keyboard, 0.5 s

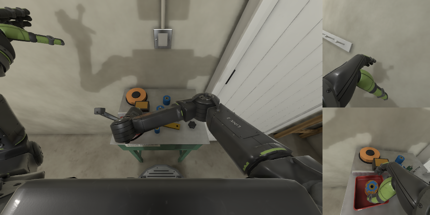R -160 485 272, -37 91 16, 40 0 92, 72, tips 14 3 124, 24 89 125, 7 89 126, -10 41 61, -22 40 56. L -343 120 366, 38 30 88, 77 43 -48, 96, tips 15 12 123, 21 -106 124, 4 -106 125, -13 -107 122, -28 -104 102. Base. Head 0 54. Camera 562, 0 81 58, 100 0 0

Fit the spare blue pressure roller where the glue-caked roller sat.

R> d82 r16 w64 e1 j1 x2 ring 0 0 3 little 0 0 1 L> d1
